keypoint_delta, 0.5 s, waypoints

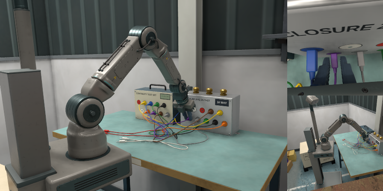R 237 378 1340, 31 87 39, 78 1 -62, 20. Base. Camera 450, -1 18 98, 100 4 0

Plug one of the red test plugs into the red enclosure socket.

R465437477472500508488500516 B500500499
